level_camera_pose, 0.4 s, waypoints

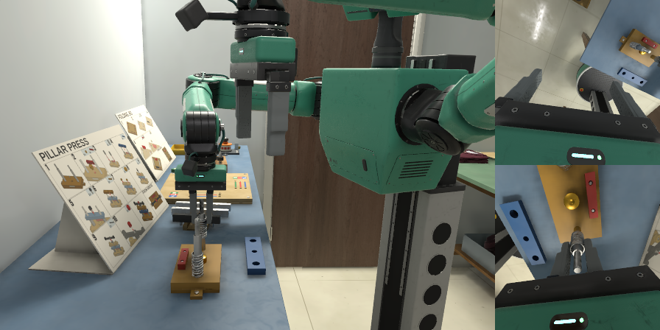R -99 327 803, 0 100 2, -100 0 -5, 22. L 15 83 485, 0 100 0, -32 0 95, 110. Base. Camera 431, 0 24 97, 100 -2 0
R475582451500600502400500495022 L504521371500600500468500595110 B500500500

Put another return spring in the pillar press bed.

R475588450500600502400500495000
